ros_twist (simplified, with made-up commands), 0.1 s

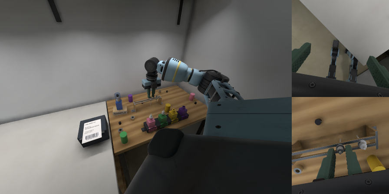R 452 -555 91, 1 0 -100, -56 -83 0, 21. L 442 134 272, 0 0 -100, 0 -100 0, 110. Head -57 34. Camera 184 -74 457, 45 -69 -57, -84 -54 0

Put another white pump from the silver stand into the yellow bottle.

right_twist: {linear: {x: 0.000, y: 0.000, z: -0.026}, angular: {x: 0.00, y: 0.00, z: 0.00}}
right_gripper: {position: 0.021}
left_twist: {linear: {x: 0.000, y: 0.000, z: 0.000}, angular: {x: 0.00, y: 0.00, z: 0.00}}
left_gripper: {position: 0.110}
head: {pan: 0.00, tilt: 0.00}
